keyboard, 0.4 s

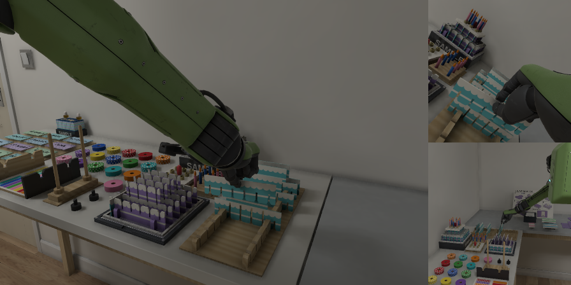R 50 263 554, 16 94 29, 39 -33 86, 0, tips 21 52 120, 21 63 128, 6 40 64, -10 38 59. Base. Camera 367, 0 29 96, 100 0 0

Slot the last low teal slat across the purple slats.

> a4 r43 w15 q15 l3
